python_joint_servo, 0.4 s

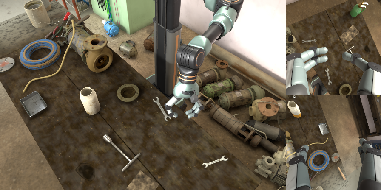R joints 76 10 68 26 -112 21, 714 -247 584, 50 30 -81, 86 -30 42, 126, tips 0 -75 146, 12 74 147, -12 74 147. L joints 1 88 79 -105 69 -39, 480 715 356, 31 27 -91, 85 -51 14, 33, tips 0 29 130, 12 -21 131, -12 -21 131. Torso joints 885. Camera 865 1013 1106, -35 -50 -79, -77 63 -5
right.servo_j([1.331, 0.173, 1.179, 0.460, -1.960, 0.370])
right.gripper.move(0.126)
right.move_thumb(0.000, -0.075, 0.146)
right.move_index(0.012, 0.074, 0.147)
right.move_middle(-0.012, 0.074, 0.147)
left.servo_j([0.011, 1.530, 1.371, -1.834, 1.203, -0.672])
left.gripper.move(0.033)
left.move_thumb(0.000, 0.029, 0.130)
left.move_index(0.012, -0.021, 0.131)
left.move_middle(-0.012, -0.021, 0.131)
torso.move(0.885)

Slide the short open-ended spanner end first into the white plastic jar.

right.servo_j([1.352, 0.171, 1.161, 0.456, -1.964, 0.368])
left.servo_j([-0.074, 1.492, 1.185, -1.893, 1.129, -0.893])
left.gripper.move(0.021)
left.move_thumb(0.000, 0.021, 0.129)
left.move_index(0.012, -0.017, 0.130)
left.move_middle(-0.012, -0.017, 0.130)
torso.move(0.877)
